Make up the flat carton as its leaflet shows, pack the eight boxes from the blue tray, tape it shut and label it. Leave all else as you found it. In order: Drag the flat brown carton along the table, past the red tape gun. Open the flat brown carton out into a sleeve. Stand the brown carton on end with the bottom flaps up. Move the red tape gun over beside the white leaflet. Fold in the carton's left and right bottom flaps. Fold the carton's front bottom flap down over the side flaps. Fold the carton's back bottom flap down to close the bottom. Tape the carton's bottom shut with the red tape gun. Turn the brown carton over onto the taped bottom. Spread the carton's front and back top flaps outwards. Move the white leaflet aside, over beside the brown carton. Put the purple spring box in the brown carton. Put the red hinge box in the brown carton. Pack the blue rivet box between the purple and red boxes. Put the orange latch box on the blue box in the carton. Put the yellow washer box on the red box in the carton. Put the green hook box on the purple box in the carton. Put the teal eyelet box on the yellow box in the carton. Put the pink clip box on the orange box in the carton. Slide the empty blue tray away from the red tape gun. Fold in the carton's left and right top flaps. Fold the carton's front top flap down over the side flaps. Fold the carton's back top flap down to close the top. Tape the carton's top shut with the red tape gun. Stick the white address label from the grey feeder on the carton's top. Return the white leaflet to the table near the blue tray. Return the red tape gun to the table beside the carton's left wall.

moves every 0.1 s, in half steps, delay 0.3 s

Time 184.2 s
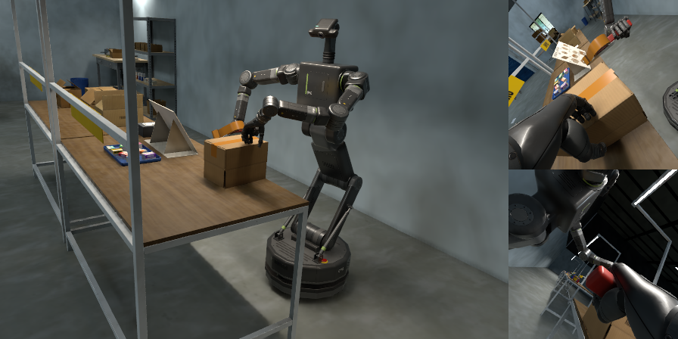C519 R514641822544554428531416455000t516559599i520536573m505535573r492529572l480536577e499570897 L507622716498600501562502421052t515487625i521420625m504420625r488419622l472417610e597584699

R431526507532506524500 Lm500497501
R431526507532506524500e489484491
R431526507532504524500e486486486 Li501500501m500496501
R432528506532504524500e488492487
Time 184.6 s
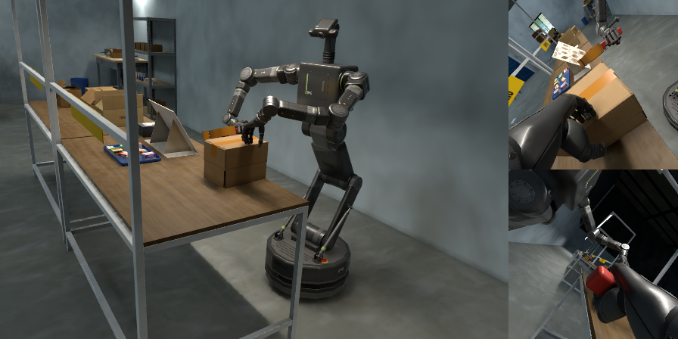C519 R500648824532575443540434436000t516558599i520536573m505535573r492529572l480536577e499566899 L508622716498600501562502421052t515487625i521420625m504420625r488419622l472417610e597584699

R446544504527504520500 Li501500501
R459562505520504517500
R477574502511502512500
R493574499 Lm500498501
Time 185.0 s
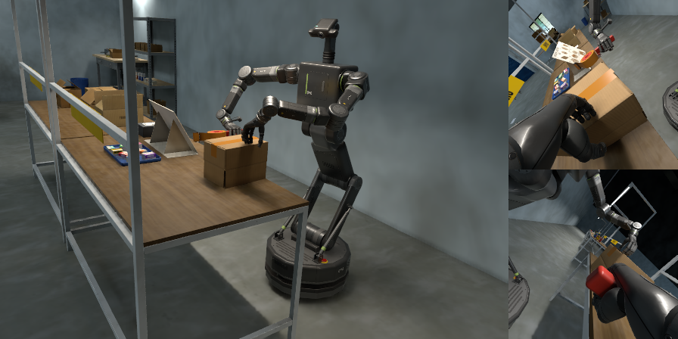C519 R485655826520590461546456423000t516558599i520536573m505535573r492529572l480536577e497563896 L507622716498600501562502421052t515487625i521419625m504419625r488419622l472417610e597584699

R501548498
R503516500
Lm500498501
hold
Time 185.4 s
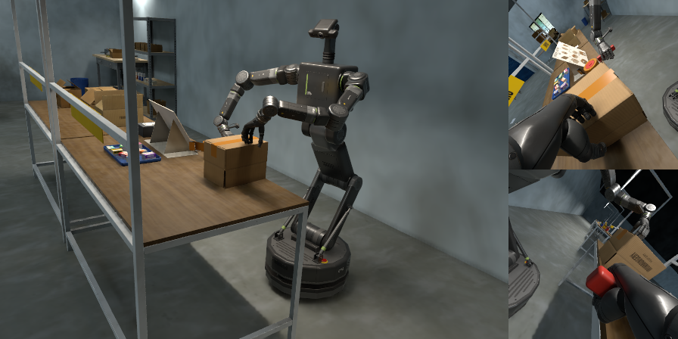C519 R481670827515593468547464419000t516558599i520536573m505535573r492529572l480536577e493570888 L507622716498600501562502421053t515487625i521420625m504419625r488419622l472417610e597584699

Li501500500
Lm500499501
hold
R503494500497500503500
hold
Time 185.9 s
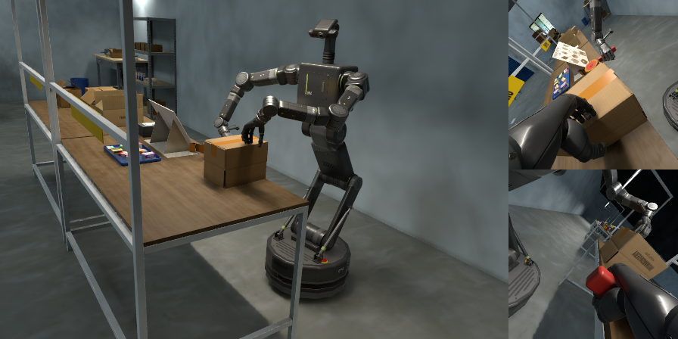C519 R481671827515593468547465419000t516558599i520536573m505535573r492529572l480536577e493572887 L507622716498600501562502421052t515487625i521420625m504419625r488419622l472417610e597584699

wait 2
R501518496496500505500
R502540494495500506500
R502546494
R500534497
R500516500 Lm500499502
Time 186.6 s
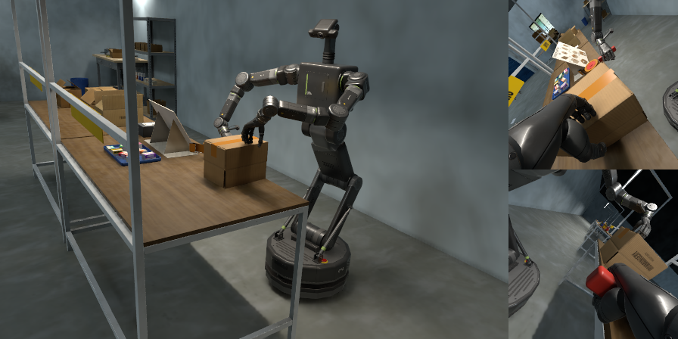C519 R481672827514593467547464419000t516558599i520536573m505535573r492529572l480536577e493573886 L507622716498600501562502421052t515487625i521420625m504419625r488419622l472417610e597584699

hold
hold
Lm500499501
hold
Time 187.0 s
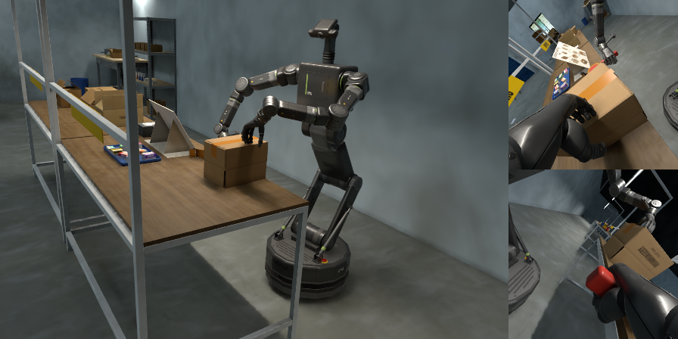C519 R481680826514593466547463420000t516558599i520536573m505535573r492529572l480536577e493579882 L507622716498600501562502421052t515487625i521420625m504419625r488419622l472417610e597584699

R501498498500500500500t505518481i500499500m500499496l503500498
Rt499510496i500501523m500502507r499500500l502500499
Rt493478522i502525548m500516535r498507523l499502510
Rt496445525i502554553m499548551r495538547l490521529
Rt500438514i501567543m499568546r494562547l489552530
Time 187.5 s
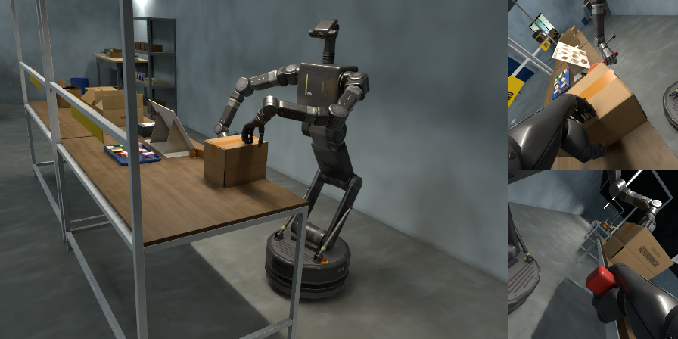C519 R481680826514593466547463420000t516558599i520536574m505535573r492529572l480536577e493579882 L507622716498600501562502421052t515487625i521420625m504420625r488419622l472417610e597584699

Rt503456503i500549506m499550519r498562526l494560515
Rt505475496i499523495m500525501l501544499
Rt504491498m500512499r502519498
Rt503497499m500508499r500512497l503508496
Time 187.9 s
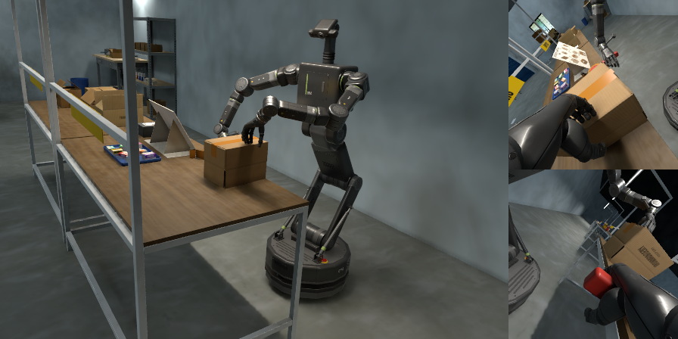C519 R481680826514593466547463420053t510511626i522583629m504576624r487561619l470556606e493579882 L507622716498600501562502421052t515487625i521420625m504419625r488419622l472417610e597584699

Rl501505497
hold
R500486503r500501500 L507502501t500506500i500493501m500493501r500494500l500494500
R501466508 L508474499498500496500t500511500i500486500m500486501r500489500l500489498
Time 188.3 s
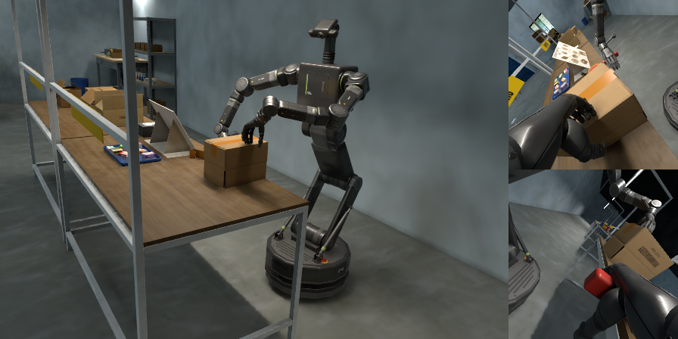C519 R481680826514593466547463420096t515488623i521602625m504605626r488603623l471601604e493579882 L507622716498600501562502421052t515487625i521420625m504419625r488419622l472417610e597584699

R497444516 L524452497503500500500t500516500i500479499m500478500r500484500l500487496
R495432522 L552442492511498509500t500517499i500485499m500480498r500484500l500487494
R494420526 L584456487518496516500t501515498i500488498m500487498r500487500
R493406530 L601472483524494521500m500495500r500492500
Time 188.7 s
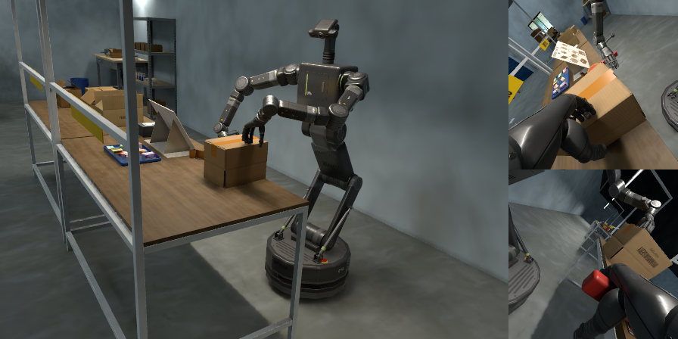C519 R481678827514593466547463420096t515488623i521602625m504606625r487607622l472602604e493577884 L508621715500600501562501421064t515492625i521413626m504413626r487414622l472411609e597584699

R492396528 L603480480524494521500r500495500l499494497
R492390522 L605484479526494522500t500502500e628524488
R492388512500502500500 L602484482526496522500e627516495
R492388504500504503500 L602484482524496521500
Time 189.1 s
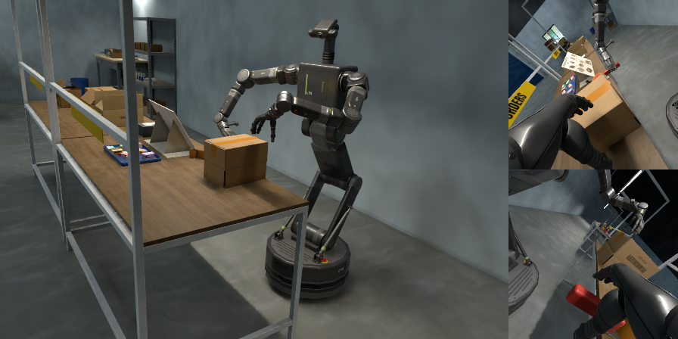C519 R479663832514593466547463420096t515488623i521602625m504606625r487607622l472602603e496567894 L521612714490599511563515424096t515510623i521395624m504393625r487396622l473401605e613587693

R479406497502510507500 L602486482526496519500
R458438493503520515500 L603484480527494520500
R441468489503528521500 L605486479527494520500
R437488488505530522500 L603486480524496521500
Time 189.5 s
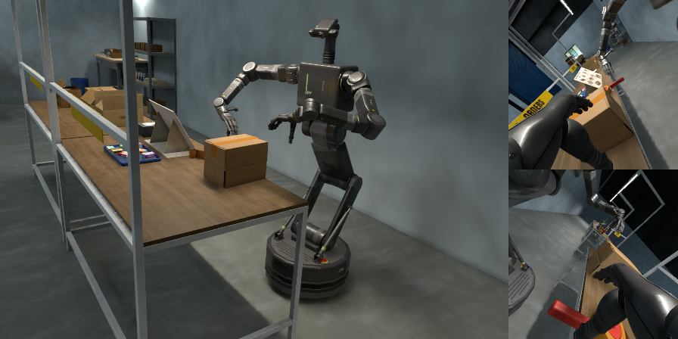C519 R477641835512593466546464419096t515488623i521602625m504606625r487607622l472603603e504557906 L541609710474593527561537430096t515512623i521394624m504393626r487393622l472396602e639591692

R448496490503524518500 L580490484520498517500
R473500495502512510500 L541494492
R491500498 L510498498504500501500
hold
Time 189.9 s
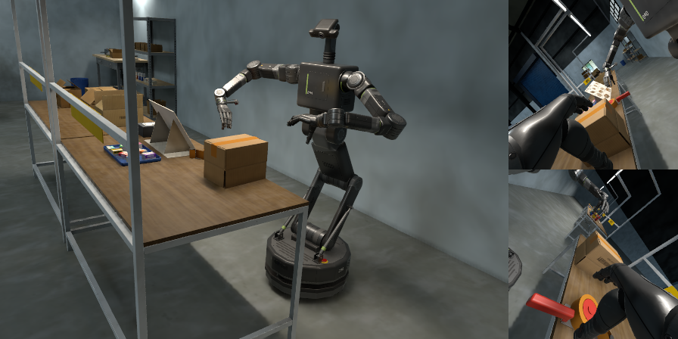C519 R466632833495594467536471411096t515488623i521602625m504606625r487607622l472603603e508555910 L561605707460582541557558441096t515512623i521394624m504393626r487393622l472396602e663590696

hold
hold
hold
R501500498 L501502498
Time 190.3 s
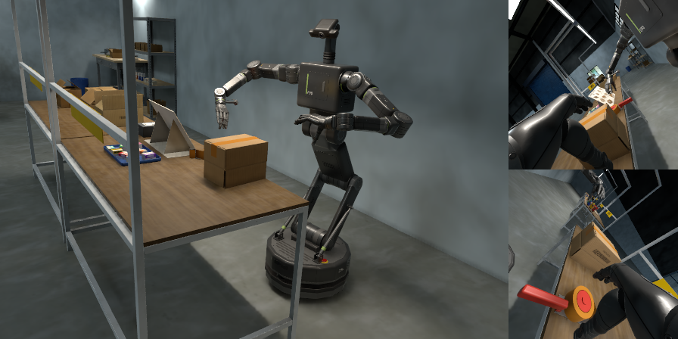C519 R462632833489594469532474409096t515488623i521602625m504606625r487607622l472603603e509555910 L566604707456578545555563444096t515512623i521394624m504393626r487393622l472396602e668589698

L501504496
hold
R500500500
hold
hold
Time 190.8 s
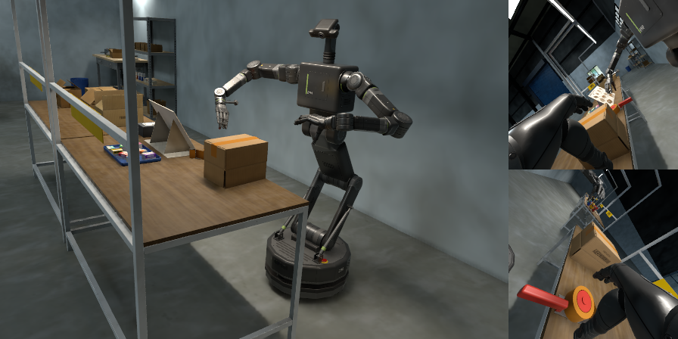C519 R462632833489594469533474409096t515488623i521602625m504606625r487607622l472603603e508555910 L566605706457578545555562444096t515512623i521394624m504393626r487393622l472396602e668589698

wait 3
R500498497
R498494493497500503500
R494486482493500505500
R489478470488500508500
R484470457485500511500
R477460447481500516500
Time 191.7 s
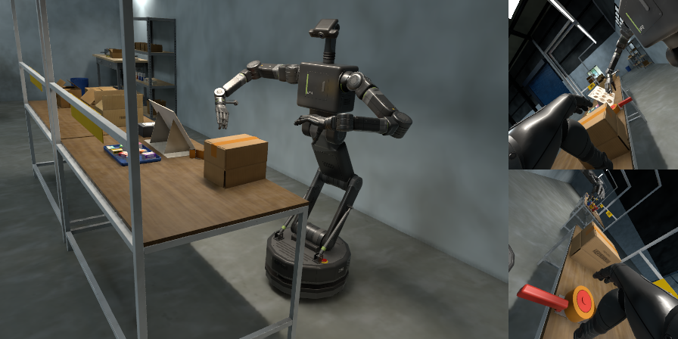C519 R462632832489594468533473409096t515488623i521602625m504606625r487607622l472603603e508555910 L566605706457578545555562444096t515512623i521394624m504393626r487393622l472396602e668589698

R473450435477502517500
R470442427473502519500
R467432422471504522500
R463422416468506525500
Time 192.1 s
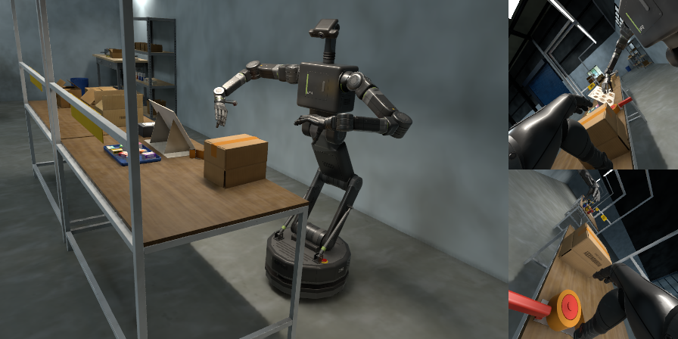C519 R458627824482589459535467412096t515488623i521602625m504606625r487607622l472603603e507555909 L566605706457578545555562444096t515512623i521394624m504393626r487393622l472396602e668589698

R465416415468508525500
R466412413466510524500
R465408415466512524500
R465408418469516524500
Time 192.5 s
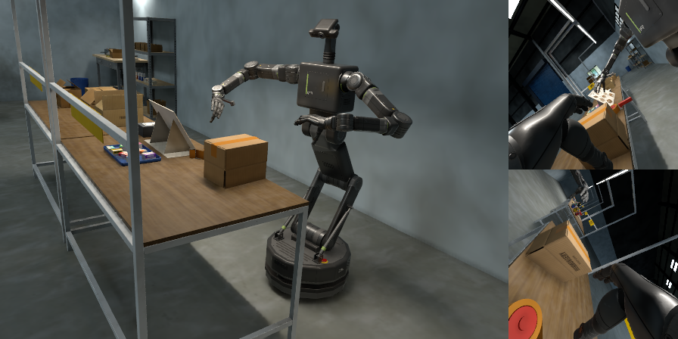C519 R451613809468576444538456419096t515488623i521602625m504606625r487607622l472603603e503556905 L566605706457578545555562444096t515512623i521394624m504393626r487393622l472396602e668589698

R468412423473518519500
R471418429477520515500
R475426434480520512500e479510469
R475438442485520505500e479510466
